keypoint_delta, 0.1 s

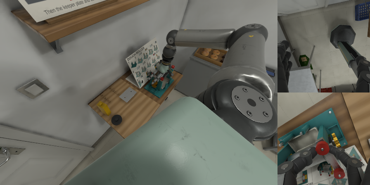R 181 593 533, -1 100 0, -89 -1 -45, 18, tips 0 -21 144, 23 101 131, 0 15 149, -23 104 128. L -520 190 -151, 2 100 1, 81 -2 59, 126, tips 0 76 145, 23 -74 147, 0 -74 147, -23 -74 147. Base. Head -36 56. Camera 767, 0 83 55, 100 0 0

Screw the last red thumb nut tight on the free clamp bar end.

R503501497495500482510501516t500509496i500503497m500488496r500500500 L501500499500499500500499500 B500500500 E501500
